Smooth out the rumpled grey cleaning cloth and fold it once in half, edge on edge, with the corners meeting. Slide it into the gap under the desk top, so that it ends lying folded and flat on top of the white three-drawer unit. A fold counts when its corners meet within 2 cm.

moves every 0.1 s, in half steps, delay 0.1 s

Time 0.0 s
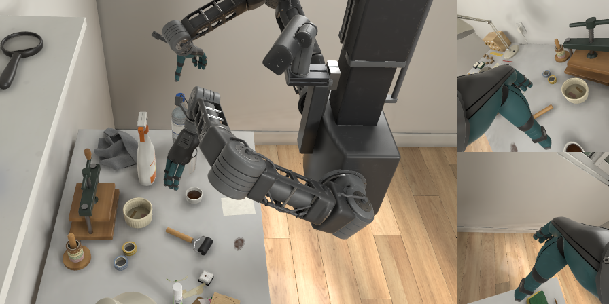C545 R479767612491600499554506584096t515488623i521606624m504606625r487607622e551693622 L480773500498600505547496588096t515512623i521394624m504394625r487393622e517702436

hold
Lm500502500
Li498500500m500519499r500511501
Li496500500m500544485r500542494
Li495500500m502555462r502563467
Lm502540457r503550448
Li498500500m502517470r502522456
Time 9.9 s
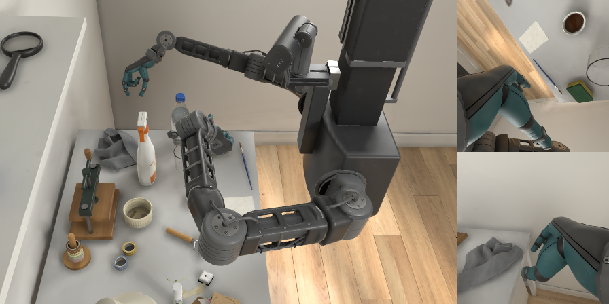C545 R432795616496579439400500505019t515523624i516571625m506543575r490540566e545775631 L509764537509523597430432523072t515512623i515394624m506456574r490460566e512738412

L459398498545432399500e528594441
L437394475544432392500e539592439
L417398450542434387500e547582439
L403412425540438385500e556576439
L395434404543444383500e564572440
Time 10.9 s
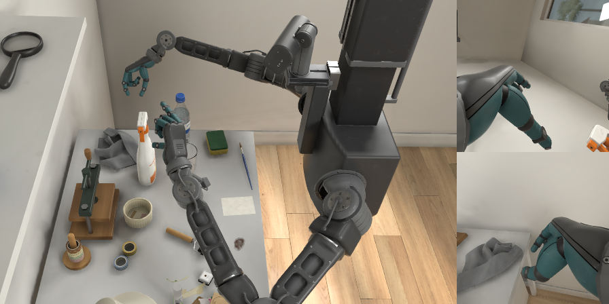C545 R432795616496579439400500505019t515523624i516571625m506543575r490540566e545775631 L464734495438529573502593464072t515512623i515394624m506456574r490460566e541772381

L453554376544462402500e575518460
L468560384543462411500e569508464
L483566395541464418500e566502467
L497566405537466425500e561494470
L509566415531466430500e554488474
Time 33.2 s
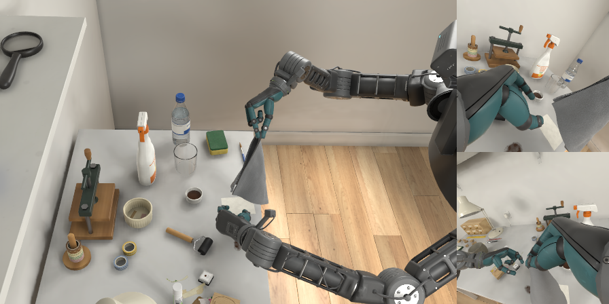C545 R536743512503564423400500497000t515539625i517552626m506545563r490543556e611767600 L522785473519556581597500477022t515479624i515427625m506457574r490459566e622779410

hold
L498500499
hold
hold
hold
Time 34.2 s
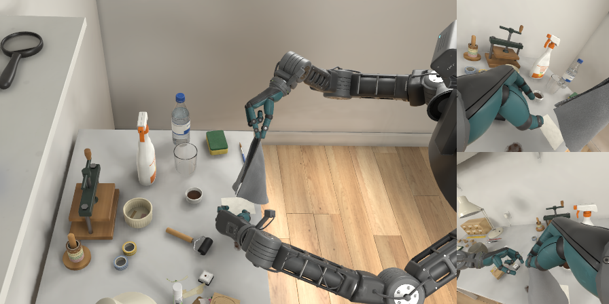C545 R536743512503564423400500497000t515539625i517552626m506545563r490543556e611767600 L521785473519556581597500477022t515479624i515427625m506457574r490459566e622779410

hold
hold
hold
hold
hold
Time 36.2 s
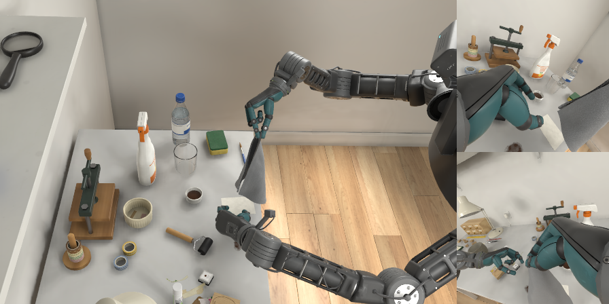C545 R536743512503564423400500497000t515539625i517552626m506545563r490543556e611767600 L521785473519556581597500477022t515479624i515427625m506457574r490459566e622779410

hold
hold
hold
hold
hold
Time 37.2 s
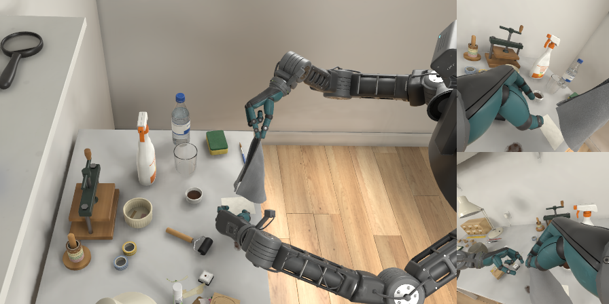C545 R536743512503564423400500497000t515539625i517552626m506545563r490543556e611767600 L521785473519556581597500477022t515479624i515427625m506457574r490459566e622779410

hold
hold
hold
hold
hold
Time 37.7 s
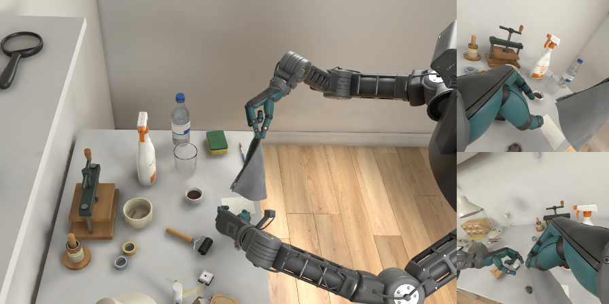C545 R536743512503564423400500497000t515539625i517552626m506545563r490543556e611767600 L521785473519556581597500477022t515479624i515427625m506457574r490459566e622779410

hold
hold
hold
hold
hold
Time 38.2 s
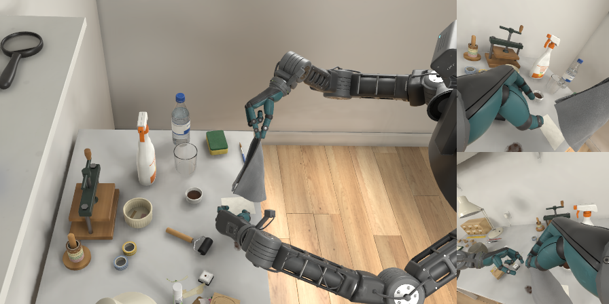C545 R536743512503564423400500497000t515539625i517552626m506545563r490543556e611767600 L521785473519556581597500477022t515479624i515427625m506457574r490459566e622779410

hold
hold
hold
hold
hold
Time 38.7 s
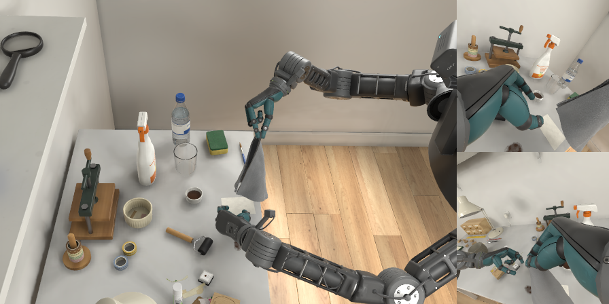C545 R536743512503564423400500497000t515539625i517552626m506545563r490543556e611767600 L521785473519556581597500477022t515479624i515427625m506457574r490459566e622779410

hold
hold
hold
hold
hold
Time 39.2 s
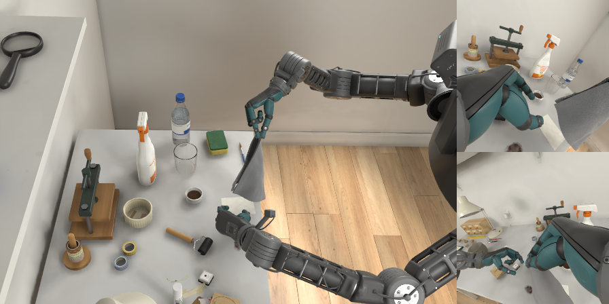C545 R536743512503564423400500497000t515539625i517552626m506545563r490543556e611767600 L521785473519556581597500477022t515479624i515427625m506457574r490459566e622779410

hold
hold
Ri508462477
hold
hold
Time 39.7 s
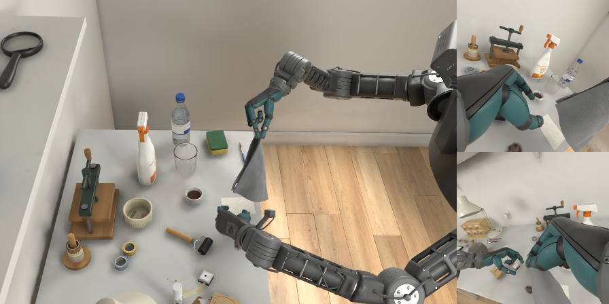C545 R536743512503564423400500497000t515539625i517552626m506545563r490543556e611767600 L521785473519556581597500477022t515479624i515427625m506457574r490459566e622779410

hold
hold
hold
hold
hold
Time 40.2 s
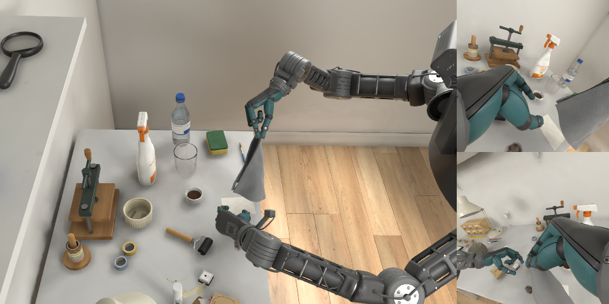C545 R536743512503564423400500497000t515539625i517552626m506545563r490543556e611767600 L521785473519556581597500477022t515479624i515427625m506457574r490459566e622779410

hold
hold
hold
hold
hold
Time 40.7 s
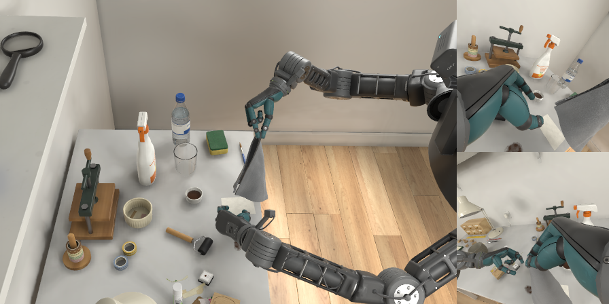C545 R536743512503564423400500497000t515539625i517552626m506545563r490543556e611767600 L521785473519556581597500477022t515479624i515427625m506457574r490459566e622779410

hold
hold
hold
hold
hold
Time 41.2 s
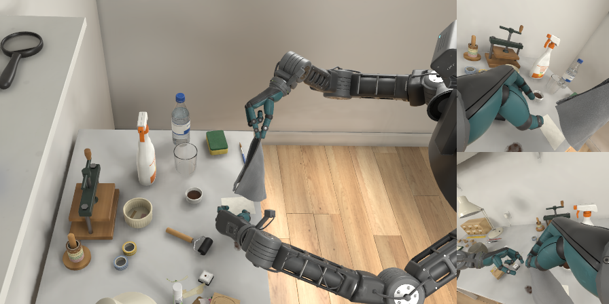C545 R536743512503564423400500497000t515539625i517552626m506545563r490543556e611767600 L521785473519556581597500477022t515479624i515427625m506457574r490459566e622779410

hold
hold
hold
hold
hold
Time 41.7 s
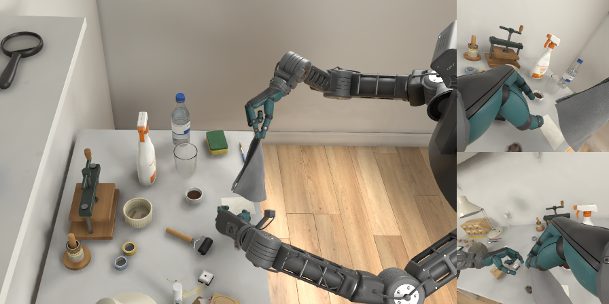C545 R536743512503564423400500497000t515539625i517552626m506545563r490543556e611767600 L521785473519556581597500477022t515479624i515427625m506457574r490459566e622779410

hold
hold
hold
hold
hold
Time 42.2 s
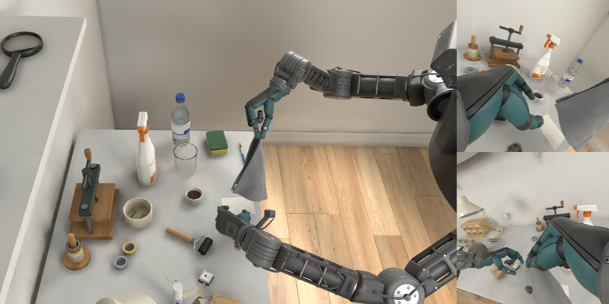C545 R536743512503564423400500497000t515539625i517552626m506545563r490543556e611767600 L521785473519556581597500477022t515479624i515427625m506457574r490459566e622779410

hold
hold
hold
hold
hold
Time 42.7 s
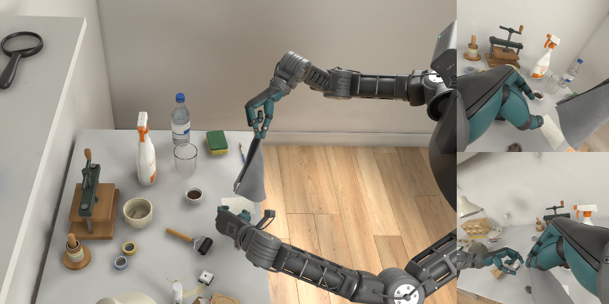C545 R536743512503564423400500497000t515539625i517552626m506545563r490543556e611767600 L521785473519556581597500477022t515479624i515427625m506457574r490459566e622779410

hold
hold
hold
hold
hold
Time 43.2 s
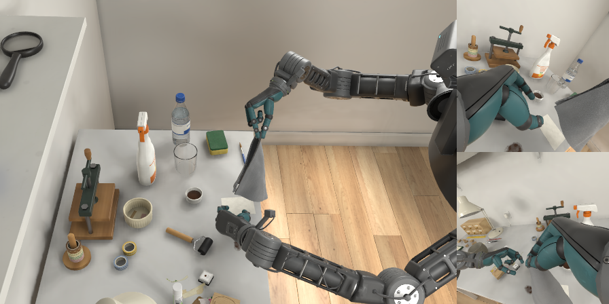C545 R536743512503564423400500497000t515539625i517552626m506545563r490543556e611767600 L521785473519556581597500477022t515479624i515427625m506457574r490459566e622779410

hold
hold
hold
hold
hold
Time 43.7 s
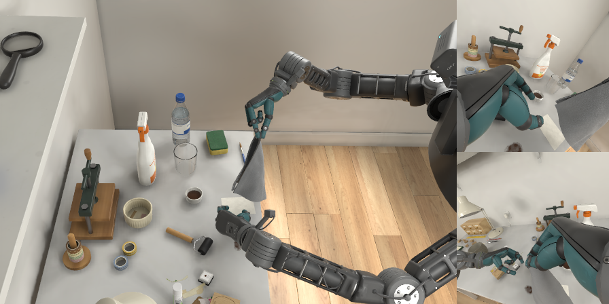C545 R536743512503564423400500497000t515539625i517552626m506545563r490543556e611767600 L521785473519556581597500477022t515479624i515427625m506457574r490459566e622779410

hold
hold
hold
hold
hold
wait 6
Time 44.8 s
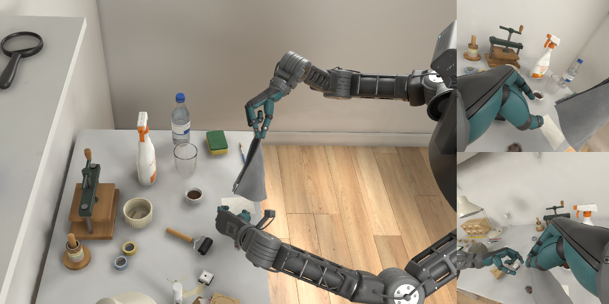C545 R536743512503564423400500497000t515539625i517552626m506545563r490543556e611767600 L521785473519556581597500477022t515479624i515427625m506457574r490459566e622779410

hold
hold
hold
hold
hold
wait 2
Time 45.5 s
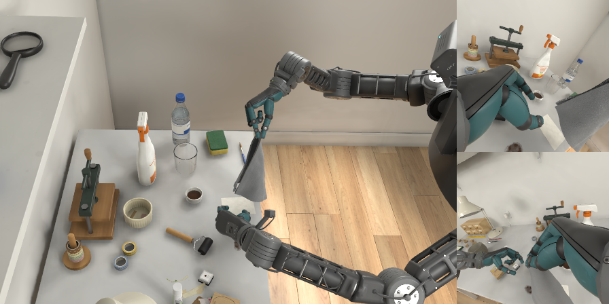C545 R536743512503564423400500497000t515539625i517552626m506545563r490543556e611767600 L521785473519556581597500477022t515479624i515427625m506457574r490459566e622779410

hold
hold
hold
hold
hold
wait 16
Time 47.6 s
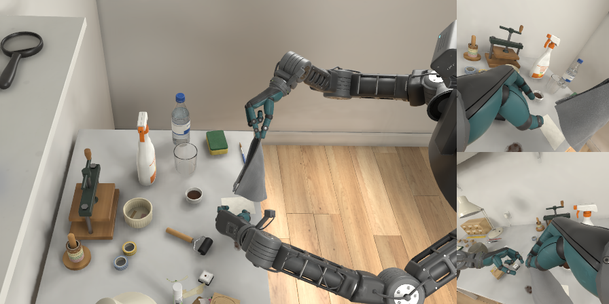C545 R536743512503564423400500497000t515540625i517552626m506545563r490543556e611767600 L521785473519556581597500477022t515479624i515427625m506457574r490459566e622779410

hold
hold
hold
hold
hold
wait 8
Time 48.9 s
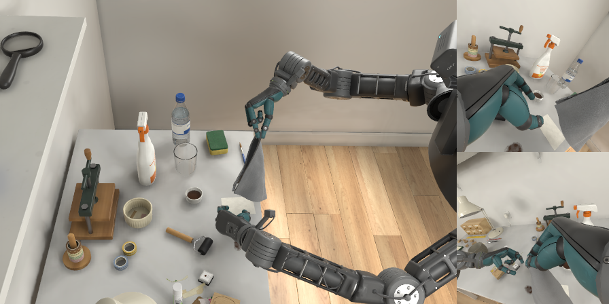C545 R536743512503564423400500497000t515540625i517552626m506545563r490543556e611767600 L521785473519556581597500477022t515479624i515427625m506457574r490459566e622779410

hold
hold
hold
hold
hold
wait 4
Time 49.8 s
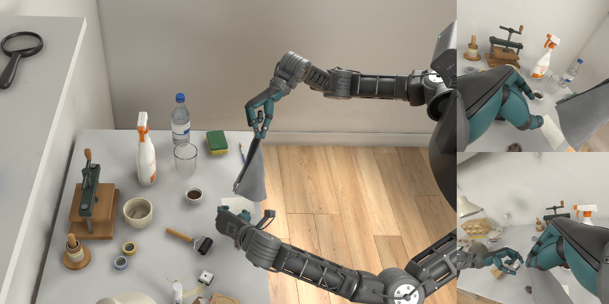C545 R536743512503564423400500497000t515540625i517552626m506545563r490543556e611767600 L521785473519556581597500477022t515479624i515427625m506457574r490459566e622779410

hold
hold
hold
hold
hold
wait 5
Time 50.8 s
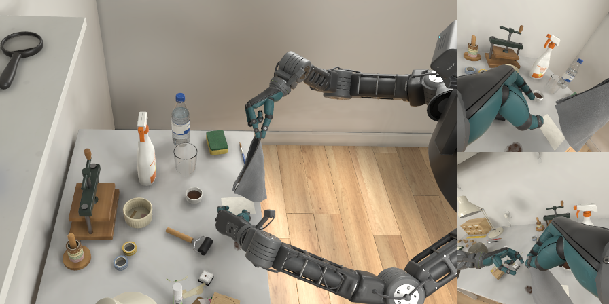C545 R536743512503564423400500497000t515540625i517552626m506545563r490543556e611767600 L521785473519556581597500477022t515479624i515427625m506457574r490459566e622779410

hold
hold
hold
hold
hold
hold
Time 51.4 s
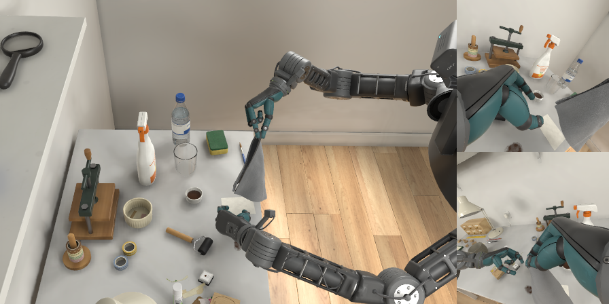C545 R536743512503564423400500497000t515540625i517552626m506545563r490543556e611767600 L521785473519556581597500477022t515479624i515427625m506457574r490459566e622779410

hold
hold
hold
hold
hold
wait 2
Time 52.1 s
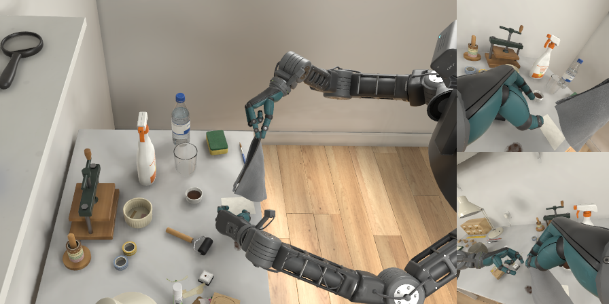C545 R536743512503564423400500497000t515540625i517552626m506545563r490543556e611767600 L521785473519556581597500477022t515479624i515427625m506457574r490459566e622779410

hold
hold
hold
hold
hold
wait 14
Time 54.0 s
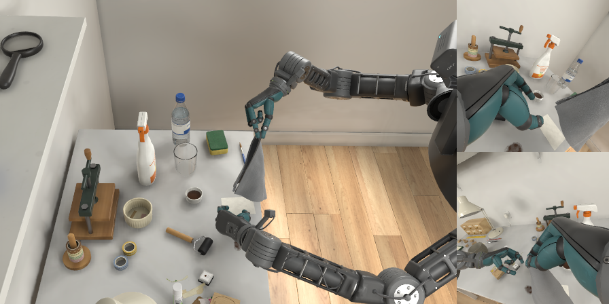C545 R536743512503564423400500497000t515540625i517552626m506545563r490543556e611767600 L521785473519556581597500477022t515479624i515427625m506457574r490459566e622779410

hold
hold
hold
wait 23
L501494504500502500500
L500484513500504500500
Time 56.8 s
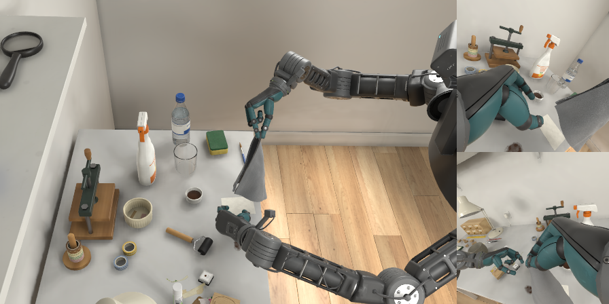C545 R536743512503564423400500497000t515540625i517552626m506545563r490543556e611767600 L522785473519556581597500477022t515479624i515427625m506457574r490459566e622779410

L503472524500508500500
L505462533498514501500
L506452542498518501500
L507444548498518499500
L508442550500518500500
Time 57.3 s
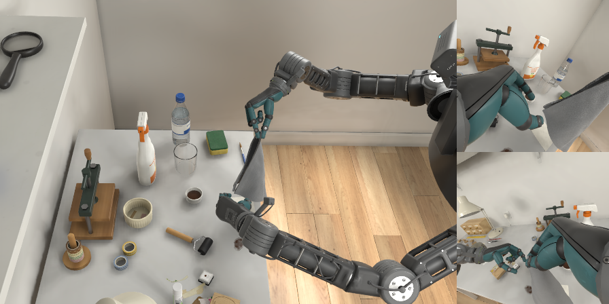C545 R536743512502564423400500497000t515540625i517552626m506545563r490543556e611767600 L523775481528557578594500466022t515479624i515427625m506457574r490459566e616772416

L509444548500520500500
L510448545500518500500
L513450541498516501500
L514456536498512501500
L516460532500510500500
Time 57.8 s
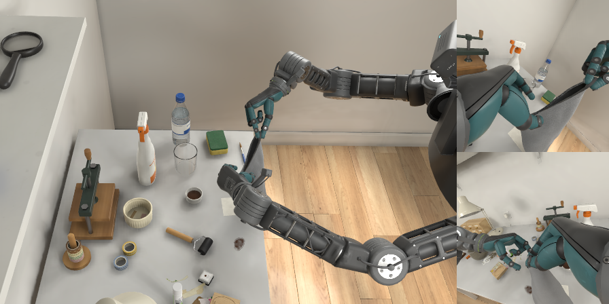C545 R536743512502564423400500497000t515540625i517552626m506545563r490543556e611767600 L526761493539558572588500452022t515479624i515427625m506457574r490459566e610763425

L515466527500510500500
L512470522500508500500
L508480515
L505488510500504500500
L503494505e498490501
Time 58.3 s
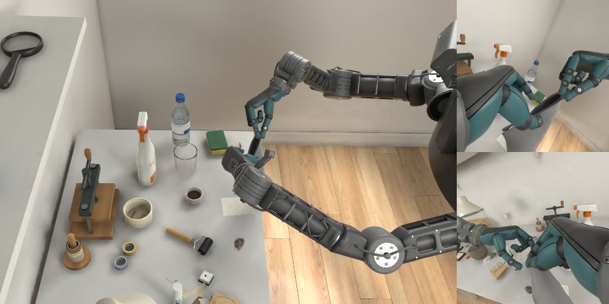C545 R536743512503564423400500497000t515540625i517552626m506545563r490543556e611767600 L530754499544558569584500446022t515479624i515427625m506457574r490459566e609760428

L501498502e499494496
Re500494506
hold
hold
hold
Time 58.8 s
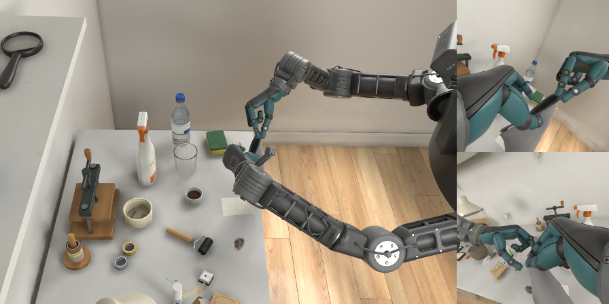C545 R536743512502564423400500497000t515540625i517552626m506545563r490543556e611766601 L530753499545558568584500445022t515479624i515427625m506457574r490459566e608759428

hold
hold
hold
hold
hold
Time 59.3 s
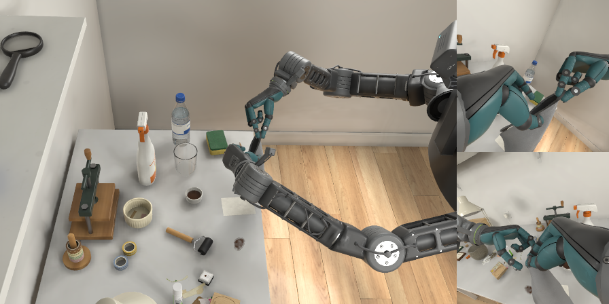C545 R536743512502564423400500497000t515540625i517552626m506545563r490543556e611766601 L530753499545558568584500445022t515479624i515427625m506457574r490459566e608759428

hold
hold
hold
hold
hold
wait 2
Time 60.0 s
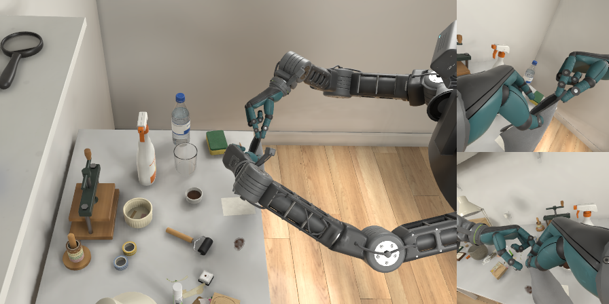C545 R536743512502564423400500497000t515540625i517552626m506545563r490543556e611766601 L530753499545558568584500445022t515479624i515427625m506457574r490459566e609759428

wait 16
Ri508462477
hold
hold
hold
hold
hold
hold
hold
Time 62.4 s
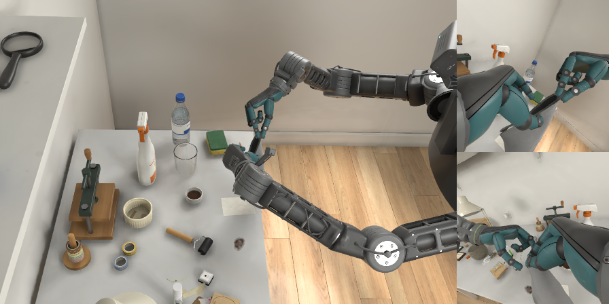C545 R536743512502564423400500497000t515540625i517552626m506545563r490543556e611766601 L530753499545558568584500445022t515479624i515427625m506457574r490459566e609759428

L505498497
L511500497
L516502494
L520502496
L523504500
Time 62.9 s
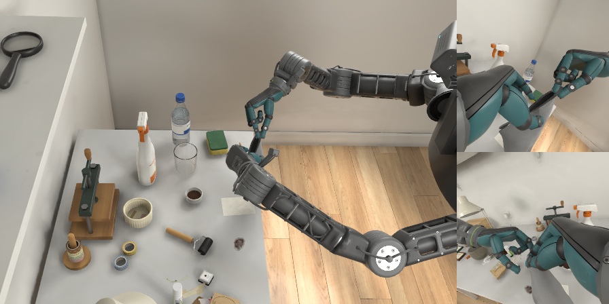C545 R536743512503564423400500497000t515540625i517552626m506545563r490543556e611766601 L533753498544558568584500446022t515479624i515427625m506457574r490459566e610762424

L523508507
L524510511
L522510511
L519508508
L511506505
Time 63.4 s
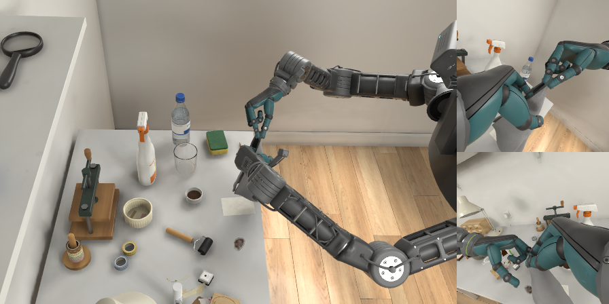C545 R536743512503564423400500497000t515540625i517552626m506545563r490543556e611766601 L539756501544558568584500445022t515479624i515427625m506457574r490459566e612767421

L505504504
hold
hold
hold
hold
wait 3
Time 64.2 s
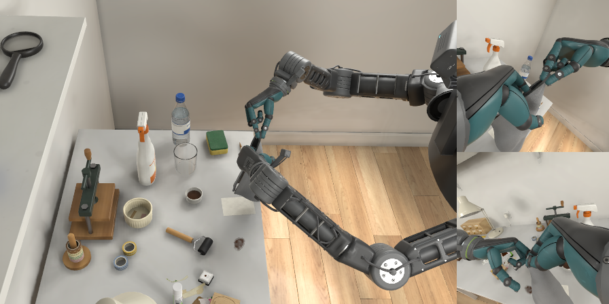C545 R536743512502564423400500497000t515540625i517552626m506545563r490543556e611766601 L540756501545558568584500445022t515479624i515427625m506457574r490459566e613767421

hold
hold
hold
hold
hold
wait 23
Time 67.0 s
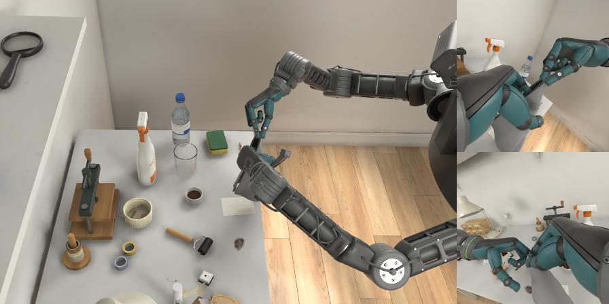C545 R536743512502564423400500497000t515540625i517552626m506545563r490543556e611766601 L540756501545558568584500445022t515479624i515427625m506457574r490459566e613767421

hold
hold
L499506498
L495514494
L492528491500502500500
L488538490499504502500
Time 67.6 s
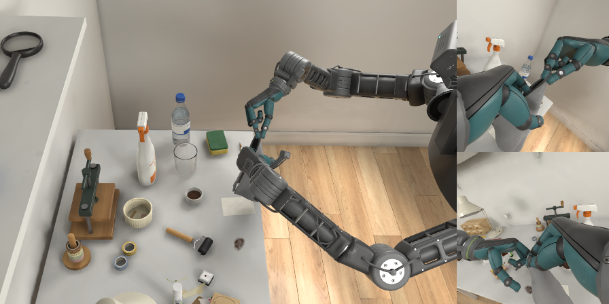C545 R536743512502564423400500497000t515540625i517552626m506545563r490543556e611766601 L539758500545558568584500445022t515479624i515427625m506457574r490459566e613768421

L486544490498506501500
L484544489498506501500
L484546491497506503500
L484546491495508503500
L484546491495508503500
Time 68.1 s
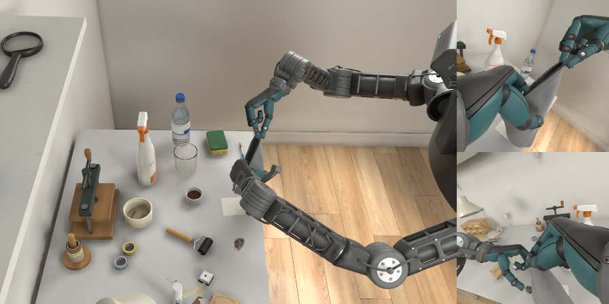C545 R536743512502564423400500497000t515540625i517552626m506545563r490543556e611766601 L535770497547560565580500441022t515479624i515427625m506457574r490459566e612770425

L482546490494508505500
L484548489494508505500
L484546489495508503500
L485544487497510503500
L485540487497510503500
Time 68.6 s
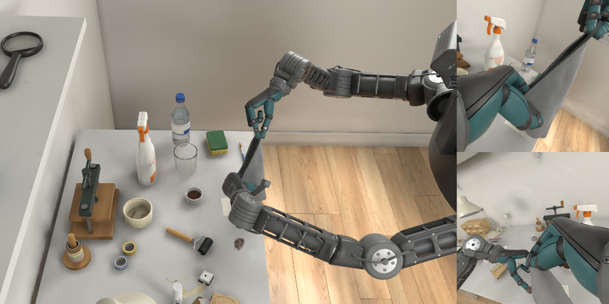C545 R536743512502564423400500497000t515540625i517552626m506545563r490543556e611766601 L531783494551564558575500434022t515479624i515427625m506457574r490459566e610767431

L488530490497508503500
L493520494
hold
hold
L500500500
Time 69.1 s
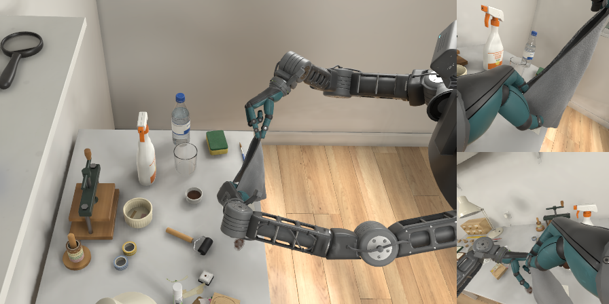C545 R536743512502564423400500497000t515540625i517552626m506545563r490543556e611766601 L529789492552565555572500431022t515479624i515427625m506457574r490459566e608764435

hold
hold
hold
hold
hold
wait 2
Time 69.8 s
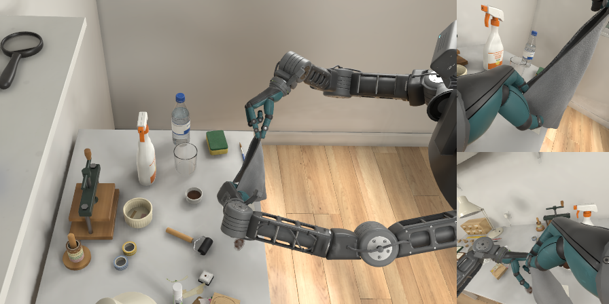C545 R536743512502564423400500497000t515540625i517552626m506545563r490543556e611766601 L529789492552566555572500431022t515479624i515427625m506457574r490459566e608764435

hold
hold
hold
hold
hold
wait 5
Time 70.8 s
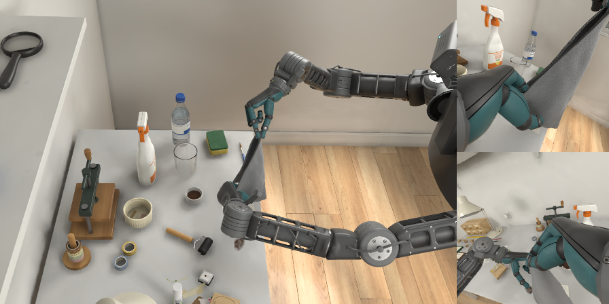C545 R536743512502564423400500497000t515540625i517552626m506545563r490543556e611766601 L529789492552566555572500431022t515479624i515427625m506457574r490459566e608764435

hold
hold
hold
hold
hold
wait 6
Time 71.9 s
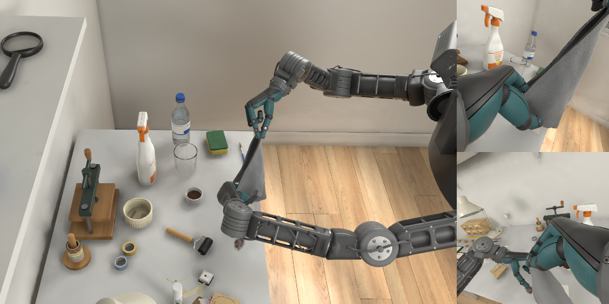C545 R536743512502564423400500497000t515540625i517552626m506545563r490543556e611766601 L529789492552566555572500431022t515479624i515427625m506457574r490459566e608764435

hold
hold
hold
hold
hold
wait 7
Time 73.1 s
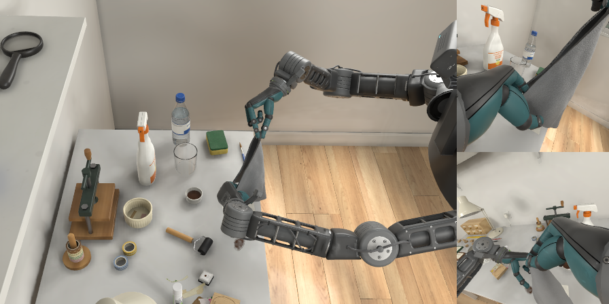C545 R536743512502564423400500497000t515540625i517552626m506545563r490543556e611766601 L529789492552566555572500431022t515479624i515427625m506457574r490459566e608764435

hold
hold
hold
hold
hold
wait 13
